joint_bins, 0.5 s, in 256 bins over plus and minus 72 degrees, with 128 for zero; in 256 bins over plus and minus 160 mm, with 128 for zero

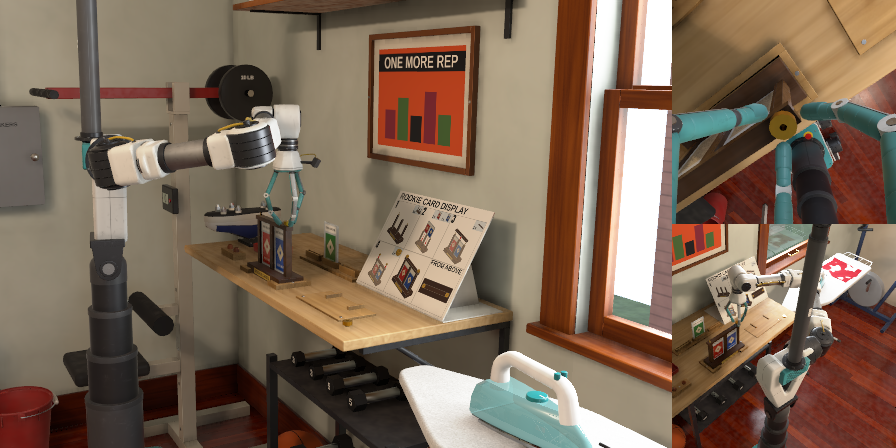R joints 102 40 -86 118 103 -96 -136, 498 -104 188, 0 0 -100, -82 -57 0, 35, tips 0 -23 199, 20 12 200, -21 12 200. Torso joints 434. Base. Camera -13 -2207 590, 29 94 -19, 96 -30 1

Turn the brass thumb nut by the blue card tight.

126 128 130 128 127 127 97 50 128 128 128 128 128 128 128 128 128 129 128 128 128
